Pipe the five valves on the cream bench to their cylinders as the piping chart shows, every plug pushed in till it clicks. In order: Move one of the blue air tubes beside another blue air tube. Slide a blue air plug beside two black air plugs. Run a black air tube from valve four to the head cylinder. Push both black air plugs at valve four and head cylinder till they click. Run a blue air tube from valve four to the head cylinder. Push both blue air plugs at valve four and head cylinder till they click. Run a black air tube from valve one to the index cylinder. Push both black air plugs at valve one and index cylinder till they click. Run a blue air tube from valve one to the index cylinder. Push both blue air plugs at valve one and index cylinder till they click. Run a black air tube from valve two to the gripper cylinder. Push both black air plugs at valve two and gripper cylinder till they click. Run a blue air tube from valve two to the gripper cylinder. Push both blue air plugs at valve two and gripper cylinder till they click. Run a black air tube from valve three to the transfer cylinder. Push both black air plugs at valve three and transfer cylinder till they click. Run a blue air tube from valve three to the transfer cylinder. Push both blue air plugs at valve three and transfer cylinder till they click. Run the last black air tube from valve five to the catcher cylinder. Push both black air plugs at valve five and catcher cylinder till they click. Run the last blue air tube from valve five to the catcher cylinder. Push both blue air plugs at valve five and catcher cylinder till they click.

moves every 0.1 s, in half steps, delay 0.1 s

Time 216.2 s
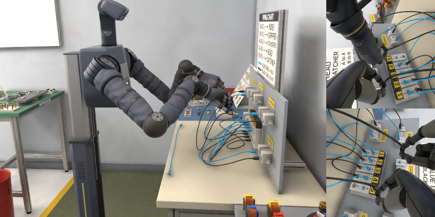C515 R571600592564564458556499583000t512537624i516558626m506545563r490543556l478541551e488590527 L566587620573564523469502595000t512463624i516442626m507455563r490457556l478458551e505605690

R543580517501462503500 L544494454499532502500
R526594488502462501500 L544498454499532502500
R514596469500464500500 L545500457502532501500
R510590461501466503500 L545500462502532501500
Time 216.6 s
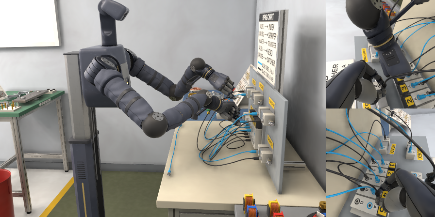C515 R580617595572565476532500595000t512537624i516558626m506545563r490543556l478541551e487590526 L576585609576565506492501600000t512463624i517442626m507455563r490457556l478458551e512596690

R515576464501472503500 L544506473500528500500
R519562472500478500500t505514496i503485495 L543510484500524500500
R523542481500486500500t504512496i502487495 L535512493500514500500
R521526489t503508498i501491497 L524510496
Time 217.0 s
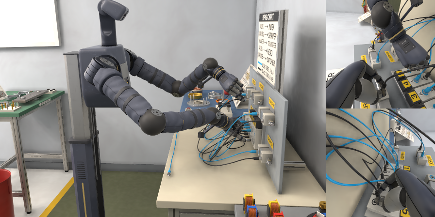C515 R584632589575565490513501599000t513537624i516558626m506545563r490543556l478541551e486586521 L585586603575565492511499599000t512463624i517442626m507455563r490457556l478458551e516591689

R510512495t503507498i501492497m500499501r500500501 L511506497t504488497i501511496r500500499
R501504498i501492498m500499502l501500501 Lt504492498i500507497
Rt502508498r500500502 Li500506498m500501501r500500501l501501501
Rl501500502 Lm500501502r500501502
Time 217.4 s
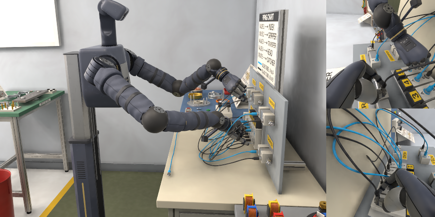C515 R586634589575565491512500599000t514536625i516558626m506544565r490543557l478541552e488584521 L587587602575565491512500599001t514464624i516441626m507455563r490457556l478458551e516590688

R500500500 Lt502492498l501501502
Li501508498
hold
R499500502 L502502501500502507500
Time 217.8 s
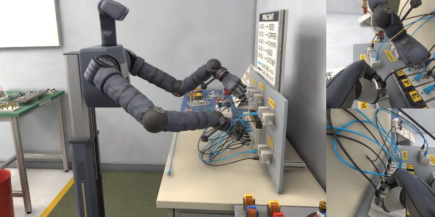C515 R586634589575565491512500599000t514536625i516558626m506544565r490543559l479541553e488584521 L587587602575565491512500599000t514463624i516441626m507456565r490458558l479459553e516590688

R499500502501502503500 L506502501502504513500
R502500501 L509500501501504510500
R507500500 L510498499
R510500499 L510500499t500492498m500500501r500500501
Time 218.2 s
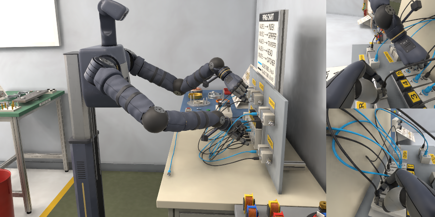C515 R586634589574566490513500599000t514536625i516558626m506544565r490543559l479541553e488584522 L588588602571570490514500599000t514464625i516441626m507456565r490458558l479459553e518588687

R509498501 L510498499
R504498500
hold
hold
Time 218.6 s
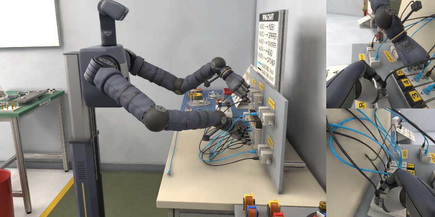C515 R588634589574566490513500599000t514536625i516558626m506544565r490543559l479541553e489583523 L590588602571570490514500599000t514463625i516441626m507456566r490458559l479459553e518587686

L503502499
Lt500492497i502509497
R503500499t502512496i502488496m500500501r500499500 Lt500487495i502513495
R504502500t503516495i503484494m500501500r500500499l500500499 L506502501t501480492i504520492r500500499
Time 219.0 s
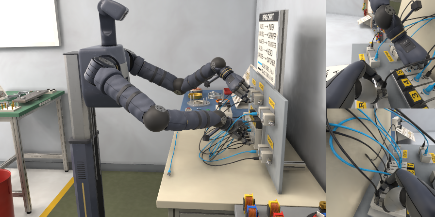C515 R588634589574566490513500599000t514536625i516558626m506544565r490543559l479541553e489583523 L590588602571570490514500599000t514464625i516441626m507456566r490458559l479459553e518587686

R510502499m500501499r500500498 L510502499t501483494i503517494m500500498r500499498l500500499
R515502498t502516495m500500498l500500498 L517502499t500482493i502518493l500499498
R518502497t502518494i502483494m500500498 L520504498t501480492i501520492m500499498r500499498
Rt502521492i503480492r500501499 Lt501477491i503523490
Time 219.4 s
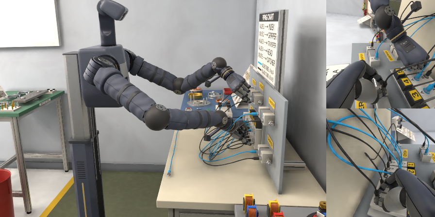C515 R589634589574566491512500599000t515536625i516557626m506545564r490542557l478541552e490583523 L591588602571570490514500599000t514463624i516442626m507456564r490457557l478459552e518586685

R511504497t503523491i504477490 Lt502474489i504526488m500500499
Rt503526489i505474488l500501500 Lt502472487i504529486
Rt503529487i504472486 Lt503470486i505530485m500500499
Rt503530486i505471485 Lt502472487i503529486
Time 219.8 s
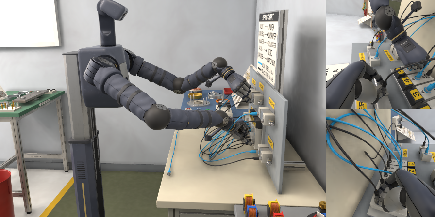C515 R590634588574566491513500599000t515537625i516557626m506545563r490543556l478542551e491583524 L591588602571570490514500599000t514462624i517442626m507455563r490457556l478458551e519586685

R504504498498494499500t503526489i505474488m500500501r500499500l500499501 L506506499500502496500t501486495i502514495
R497504498500486496500t501513495i501487495m500498504r500498504l500500502 L498506499498508487500t500501500i501500500
R497504498500486496500t501498499i500501499m500499509r500498507l501497505 L496506500498510487500t500502500i500498500m500500501
Rt500494500i499506500m500499506r500498508l501498504 Lt500503500i500497500
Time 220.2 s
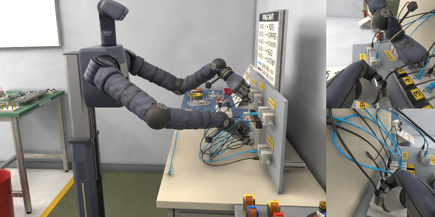C515 R590634588576565495507500600000t514536625i516558626m506544566r490542559l478542553e491581523 L591588602574566487517500599001t514464624i518441626m507455563r490457556l478458551e518587687

Rt501494500 Lt500503500i500497500
Rt500495500i499505500m500500502l500500502 Lt501504500i499496500m500501503r500501502l500501502
Rt500498500i500502500m500500502r500500502 Lt501504500i498498499m500502506r500503504l501502503
Rt500501500m500500502r500500501 Lt501502500m500502507r500503505l501503504
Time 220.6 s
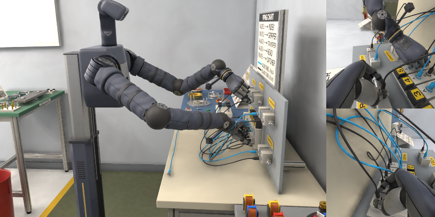C515 R590634588576564496505500600008t515530624i515563626m507543572r490540565l478539557e491581523 L591588602575565486519500598007t514468624i517437626m507456565r490458557l478459552e517588688

Rt500506500i501495500m500500502l501500503 Lt500495500i499507499m499500508r500501508l501502507
L500500500498500499500t500495500i499505500
Rt500505500i500494500 Lt500495500i500505500
Rt500501500i500494500 Lt500501500i500503500m500500501
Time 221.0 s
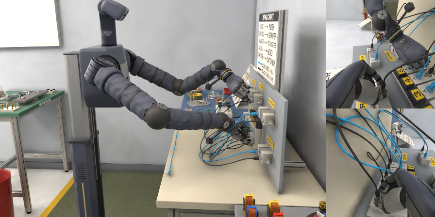C515 R590634588576565496505500600002t515534625i516560626m507543574r490540566l479539560e491581523 L591588602575564486519500598003t515466624i516441626m506456574r490460566l479461559e517588688

Rt501507498i501493498l500500499 Lt501490497i502511497m500500499r500500499l500499499
R500500500t502519494i503482493m500500497r500500497l500500497 Lt503479492i504520491m500500497r500500497l500500497
Rt503529488i505473486 L503500499t503471488i505526487
R503500499t504530487i506471486m500500497r500500497l501500497 L504498500m500500497r500500497l501500497
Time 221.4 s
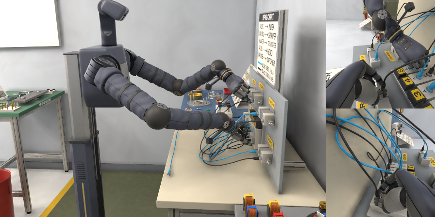C515 R590634588576564496505500600000t515535624i516557626m507544572r490540564l479539558e490581523 L591588602575564486519500598000t515465624i517443625m506456572r490459564l479461558e517589688

R507500500m500500497r500500497l501501498 L507498500t503472488m500500497r500500497
R511500497t502525490i504476489m500500497r500500497l501501498 L513498498m500500497l501499498
R515500498t503528488i505473487m500500497r500500497l500500498 L517500499t503473488m500500497r500500497l500500498
R519500495501500498500t503529487i505472486m500500497r500500497l500500498 L522500499
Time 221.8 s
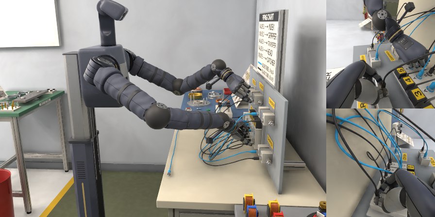C515 R590634588576565496505500600000t516536624i516557626m507544569r490540561l479540555e491581523 L592588602575565486519500598000t516464624i517444625m506456569r490459561l479461555e517588687

R522500495i505472486m500500497l500500498 L525502501m500500497r500500497l500500498
R525502494m500500497r500501497l500501498 L528504501
R528502493 L531504500m500500497r499499498l500499498
R530502493m500501498l500501498 L534504502
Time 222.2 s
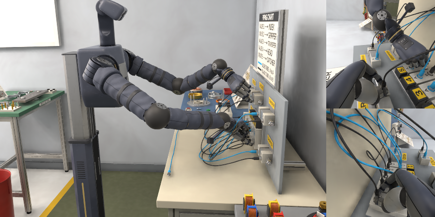C515 R591634588576565497504500600000t517536624i516557626m507544565r490540558l479541553e491582524 L592588601575565485519500598000t518464624i517443625m506456566r491460558l479461553e518587686

R530502493 L534504502t499474488i504526487m500499498r500499499l500499499
Rm500501498r499501499l500501499
L525504501t499474488m500499499r500499499l500499499
R512504496 L515504502499498497500
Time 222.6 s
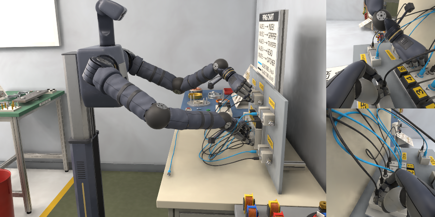C515 R592634588576565497504500600000t517536624i516557626m507545563r490541556l478542551e492582525 L594587601575565485519500598000t519464624i517443625m506455563r490459557l479459552e518586686

R504504498r500502499e499488490 L503504502
R496504500 L496504502
R493502500500500500500 L492504502
R493502500
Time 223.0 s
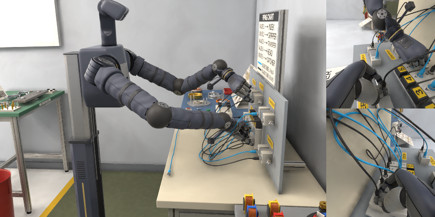C515 R591634588577564497505500600000t516536624i516557626m507545563r490543556l478542551e492581523 L593588602576564485519501598000t517464624i517443625m506455563r490458556l478459551e518588687

L494500501t503474489r500499499
hold
hold
R497500501t503521492i504479491 L497500501t503481493i503519492
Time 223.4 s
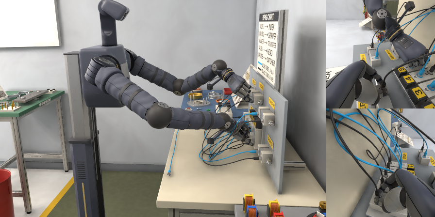C515 R591634588577564497505500600000t515536624i516557626m507545563r490543556l478542551e491580523 L593588602576564486518501598000t516464624i517443625m506455563r490457556l478459551e518588687

R497498501t501506498i501494498 L497498501t501494498i501506498
R490486501500502500500t500499500i500501500 L486486503t500501500i499499500
R481468500500504500500t500498500i500502500 L476472509500496500500t499502500i498498500
R477446500500510500500t500497500i500503500 L463458522500486500500t500503500i499497500
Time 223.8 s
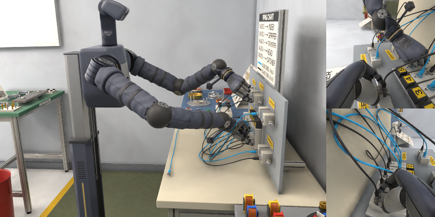C515 R590633588576564496505500600001t515535624i516559626m507545563r490543556l478542551e491580523 L592587602575564486518500598002t516465624i517441626m506455563r490457556l478459551e518588688

R475432494500520500500t500494500i499506500m500500502r500499502l500499501 L454458540500476500500t500504500m500500501r500501501
R476418493501528498500t500496500i499504500m500499505r500498504l501498503 L449478560498468499500t500503500i499497500m500499503r500501502l500501503
R480406487501534498500m500497506r500497505l501498506 L447502575498462499500t499502501i499498500m500501506r500502506
R480398483501536498500m500500505r500499506l500499504 L447522583498462499500m500503506r500501504l501502506e459548543
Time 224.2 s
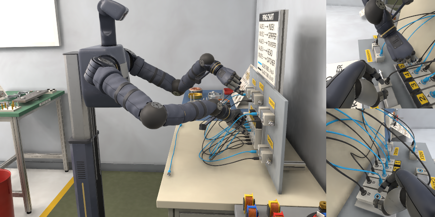C515 R585617586575564484521499598008t515531624i515563626m507544566r490541558l478540553e487579518 L582580613577563500499501600008t516469624i517438626m506454565r490458557l478459552e516590693

R479396480501536498500m499500504 L446534584498462499500t499501500m500502506l500500504
R467404477501536498500m499501504r500500502l500500502 L444542583500462500500i499500500m500500505r500502503l500500502
R455414475501536498500m500500502r500500502 L445544581500462500500r500502503l500500502
R433442471501536498500m500500502r500500502 L448546581500464500500m500500502r500501503
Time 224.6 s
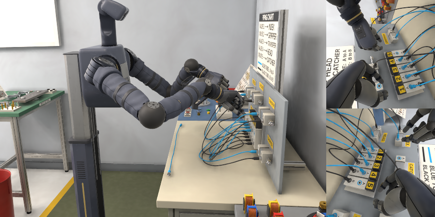C515 R578596581569563466546498589008t515530624i515563626m506544571r490541563l478540557e486578515 L570587631575563520472503596008t515470624i516437626m506457572r490460562l478460557e506600703

R417472468501536498500m500500502r500500502l500500502 L449550579500464500500m500500501
R408506470500536500500r500500502 L451552580500464500500m500500501r500499501l500500502
R409530472500536500500m500500502l501500501 L451552580500466500500r500499501
R411548476500536500500l501499501e473530495 L453552581500466500500r500499501
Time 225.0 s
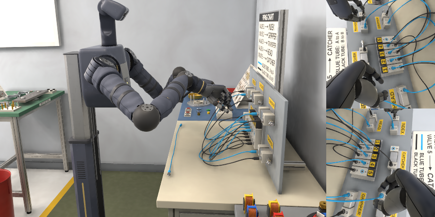C515 R561592574559563450567496574008t515530624i515563626m506544573r490540566l478540559e481579512 L559598649568563538448504585008t515470624i515437626m506456574r490460565l478461559e493608713

R415560478500536500500 L455554581500468500500r500500501l501500500
R417564482500536500500 L457556582500468500500
R417566482501536503500 L457558582500468500500
R417568482501536503500 L458558580500468500500
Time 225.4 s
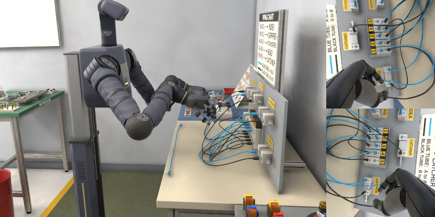C515 R542603569545563437584494553008t515530624i515563626m506543574r490540566l479539560e474587512 L549609667557563552430505571008t515470624i515437626m506456574r490460566l479461559e478612723

R418568480499534502500 L459560578500470500500
R418568480499534502500 L459558578501472498500
R421568480500536500500e467540515 L456558579501472498500
R421568480500534500500 L451554576498472499500
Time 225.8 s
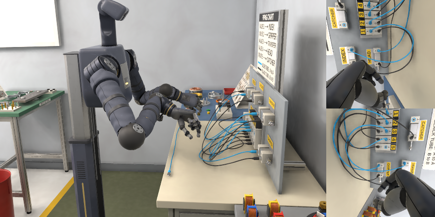C515 R524617564527564428595493530008t515530624i515563626m506543574r490540566l479539560e467597514 L540622685545563563416506554008t515470624i515437626m506456574r490460566l479461559e461612733

R425566477499532502500e438554521 L448550574498472499500
R427564474499532502500e408568528 L443546570500474500500
R430562469499532502500e396560528 L440544567500476500500
R443558470500530500500e407544525 L447544556500478500500
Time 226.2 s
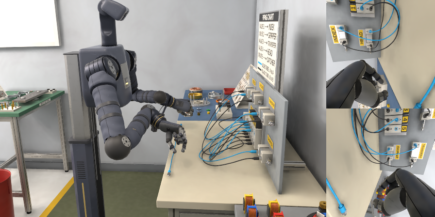C515 R508630558509564424600492506008t515530624i515563626m506543574r490540566l479539560e454607518 L528633701533564570407507537008t515470624i515437626m506456574r490460566l479461559e446607741

R458554477500524500500e422534525 L458544545500480500500
R474548484500516500500e439524523 L472540530502486501500
R488540493e452516520 L485536517
R497524498500502500500e473510514 L493524507500498500500
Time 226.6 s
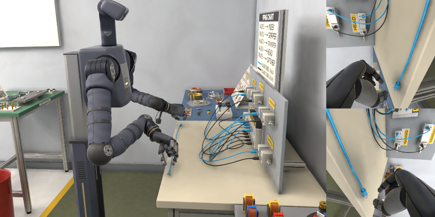C515 R499641553497564424599492490008t515530624i515563626m506543574r490540566l479539560e436615523 L520641710524564573404508525008t515470624i515437626m506456574r490460566l479461559e436603744

R498510499
hold
hold
hold
hold
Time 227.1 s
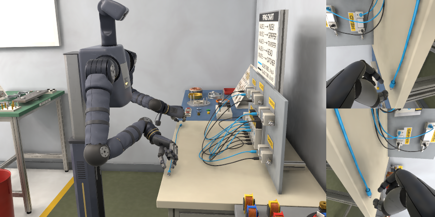C515 R499643553497564424599492490008t515530624i515563626m506543574r490540566l479539560e433616525 L519643710524564573403508525008t515470624i515437626m506456574r490460566l479461559e435603744

R500510500 L500510500
R503520499e485506509 L500522500
R503528499e473510517 L500528500
R501530498498498499500e470512519 L500530500
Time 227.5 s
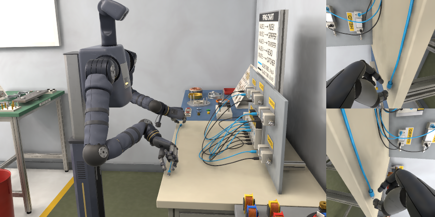C515 R499646553497564424599492490008t515530624i515563626m506543574r490540566l479539560e432617526 L519646710524564573403508525008t515470624i515437626m506456574r490460566l479461559e435603744

R500526500e473508517 L500526500502502501500
R500520500e481506512 L500518500
Re489502507 L500512500
Lt504501501
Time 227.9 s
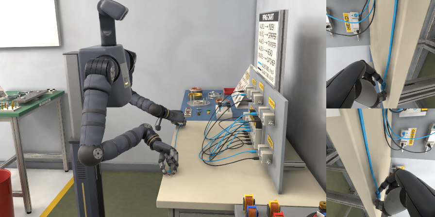C515 R499650553498564423599491491007t511531624i515563626m506543574r490540566l479539560e426618530 L519650710525563574404508526008t512469624i515437626m506456574r490460566l479461559e434604742

R501508498t505499501 L502510501
R501508498501500503500t506499501 Lt505501501
Ri500500499 Lt506501501
Rt507498501 Lt507501501i500499499
Rt506503501i501494500 Lt505496501i500505500
Rt504505500i500496500 Lt504495500i501505500
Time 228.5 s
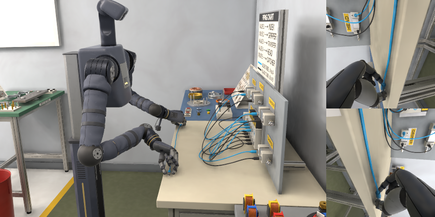C515 R499650553498563423599492491007t511531624i515564625m506544574r490540566l479539560e426619530 L519650710525563574404508526008t512469624i515437625m506456574r490460566l479461559e435605742

Rt504506500i501495500 Lt504494500
Rt504507500i501492500 Lt503492499i501508499
Rt504506500 L499510502498500503500
Rt503506500i501491499 Lt503496500i501508499
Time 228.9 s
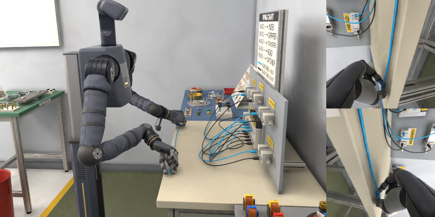C515 R499650553498564423599492491002t512535625i515562627m506544574r490540566l479539560e426619530 L520650710525563574404508526002t512465624i515439626m506456574r490460566l479461559e435605742

Rt503505498i501491497l500500499 Lt503495499i501508498m500500499
Rt504510496i503486495m500500497r500500497l500500498 Lt503490497i502513495m500500497r500499498l500500498
Rt504515494i503481492l501500497 Lt504486495i503518493r500500497
Rm500500497r500500497 Lm500500497l500500497
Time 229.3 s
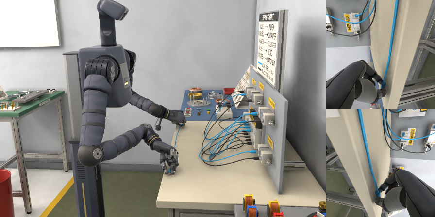C515 R500650553499564423599491491000t512537624i515560627m506544574r490540566l479539559e426619530 L520650710525563573404508526000t512463624i515440627m506456573r490460565l479461559e435604742

R497508498m500500497r500500497l501501497 Lt503486495i503519493m500500497r500500497
R496500502m500500497r500500497 L496502500m500500497r500500497l501499498
R497490505t503513496m500500497r500500497l500500498e489506510 L495490497m500500497l501499498
R500474507m500500497r500500497l500500498e483510520 L496476495m500500497r500500497l500499498
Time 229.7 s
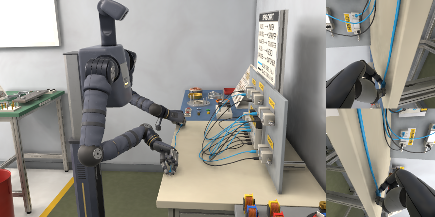C515 R499650553498564423599492491000t513538624i515559626m506544570r490540562l479540555e426619530 L520650710525564573404508526000t513462624i515440626m506456569r491460561l479460556e435604742

R500462507t502510497i502487496m500500497l500500498e482512526 L497464493t503488496i503515495m500500497l500500498
R499464509t502507498i501491498m500500497r500501497l500501498e481514531 L498464492t503492498i502511497m500500497r499499497l500500498
R499470509t502508498m500500497e483512532 L498468492t502493498i501509497m500500497l500499498
R501482506l500501499e489508519 L500482496
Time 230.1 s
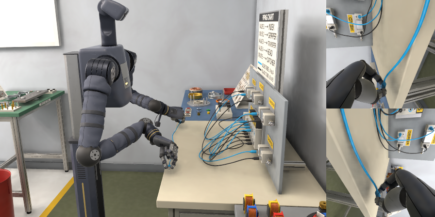C515 R499643555498564423599493491000t513536624i516558626m507544566r490541558l479540553e421622537 L519643708524564573404507526000t513464625i516442626m506456565r490460558l479459553e435604743

R502494501m500500499r499501500l500501500e496502507 Lr500498500
Re497500501 L500500500t501491498i501508498m500500501
hold
hold
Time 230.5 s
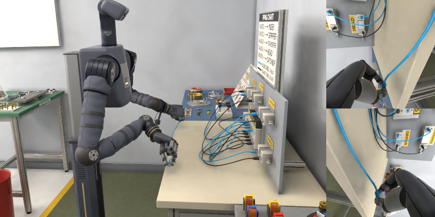C515 R500641556498564423599493491000t513536625i516558626m507544564r490542558l478541552e421622538 L519641708524564573404507526001t513464625i516442626m507456564r490458557l478458552e436604743

hold
R513494498e501508514 L513494498
R530486497e505514526 L530488497
R548478494e528514527 L550478495r500500501l500501501
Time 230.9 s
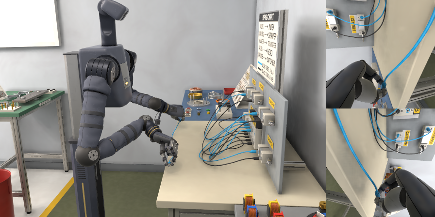C515 R500641555498564423599492491000t513536625i516558626m507544564r490542558l478541552e421623539 L520641708524564573404507526000t513464625i516441626m507456565r490458558l478458552e436604743

R562470494500498500500i501492497m500500501r500500501 L562470491
R567462499500492500500 L561462477500506500500
R561454507500484500500 L554456462500514500500
R555446522500474500500 L542450443500522500500e556510485
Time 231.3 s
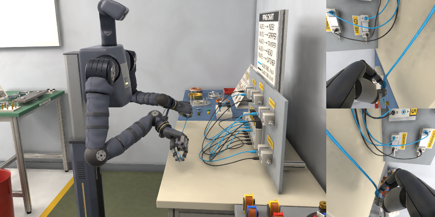C515 R513635555499564423600493493000t513536625i516558626m507544565r490542558l478541553e430625544 L531635705525564573404507527000t513464625i516441626m507456565r490458558l478459553e445609739

R551440536500466500500 L534450429500530500500
R547440545499464502500t501509497 L527452421502532501500
R544440550499464502500 L522454418502534501500t502491497i502510497
R544442550499462502500 L521454416500534500500t501492497i501508497r500500499
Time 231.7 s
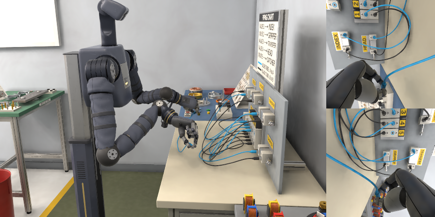C515 R524622561516563424599494515000t513536625i516558626m507544565r490542559l478541553e441625544 L540624691538563567411506545000t513464625i516441626m507456565r490458558l478459553e457611735

R545442549499462502500i502491497r500501499 L519454415499534502500i501509497
R547442545499462502500t502511497i502489497m500500499e567484499 L519454415501534503500i501508498
R552444541502462501500t502512496i502488496m500501498r500501498l500500499e569478495 L521454416502536501500t502490497i502509497
R561448535502462501500t502513496i502487496 L523454420500536500500t502489497i502510497m500500499l500499499
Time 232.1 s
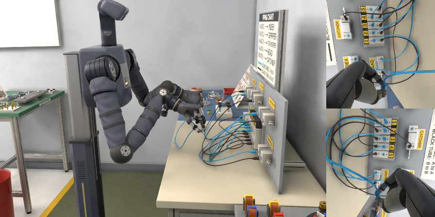C515 R535610572535563431591496542000t513536624i516558626m507544565r490542558l478541553e455623545 L544614672553563556425504566000t513464624i516442626m507456565r490458558l478459553e469614727

R568454527499464502500t502514495i502485495 L526452422499536502500t502488497i502512496r500499499
R573462519499464502500t502515495m500500499 L532452428499536502500t502487496i501513496m500500498l500499499
R578468510502462501500 L541452433501536503500t502486495i502514495r499499499
R583474502502462501500t503514496r500501499l500501499 L548454438502534501500t502485495i502515495l501500499
